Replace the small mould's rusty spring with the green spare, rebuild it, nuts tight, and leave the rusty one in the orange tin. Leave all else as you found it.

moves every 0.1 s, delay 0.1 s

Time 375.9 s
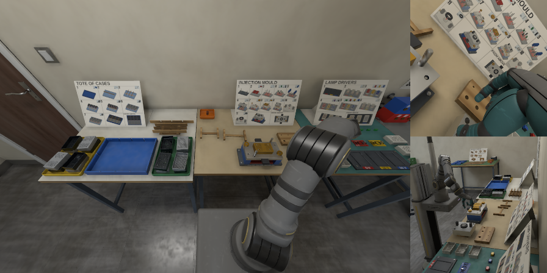C547 R621628360501600499500501600022t513516604i513563605m505537562e560559296 E500548

R555506497i500503500m500500501
R546515497501500501500i500501500
R536524498
R521527499
R510523500
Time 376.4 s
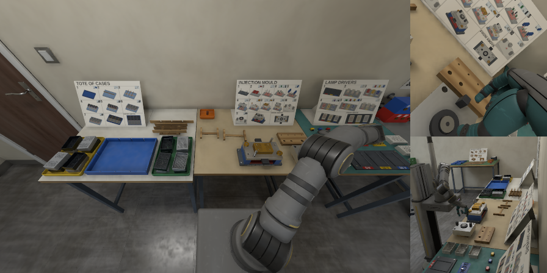C547 R640636359499600500500500600026t513513605i513566605m505537563e574572300 E500548

R502514501
hold
R500501500
hold
hold
hold
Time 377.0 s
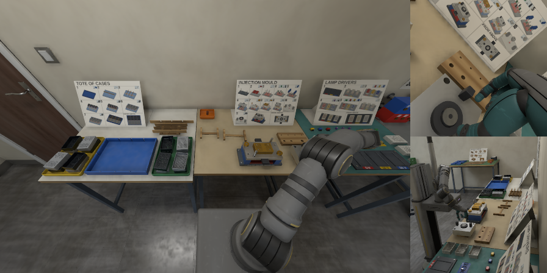C547 R641639359500600500500500600026t513513605i513566605m505537563e575573301 E500548

R497505499
R495511499
R494517499
R495520499500500499500
R497520499e499504505
R499516500t500497500i500502500
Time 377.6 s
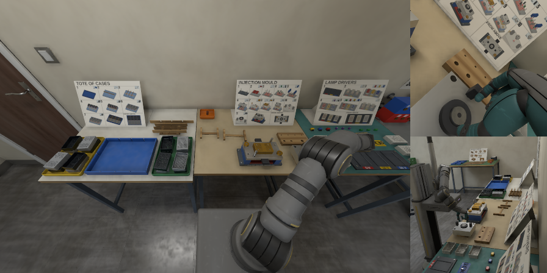C547 R639645358500600500500500600026t513513605i513566605m505537563e575573301 E500548

R500510500t500491500i500508500
R500504500t500486500i500513500
R500501500t500483500i500517500
Rt500478497i500518498
Rt501476495i501519496
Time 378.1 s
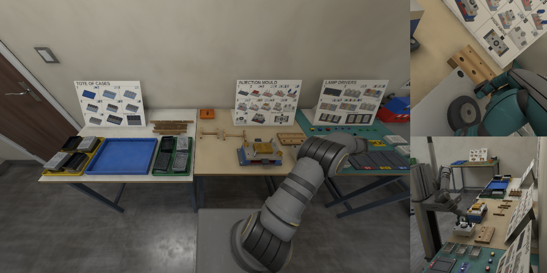C547 R639648358501600500500500600038t512505606i512576607m505537563e575574302 E500548

Rt501475493i501520494
Rt501473491i501523492
Rt501472490i501526491
Rt501470488i501528489
Rt503468487i501531487
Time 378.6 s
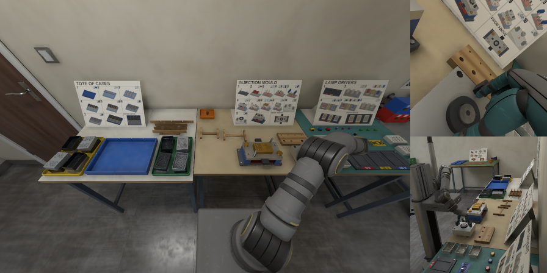C547 R639648358501600500500500600040t513503606i513575607m505537563e575574302 E500548

Rt500467486i501533485
Rt499465485i501534484
Rt502463483i501536482
Rt501461482i501538481
Rt503459479i501539479
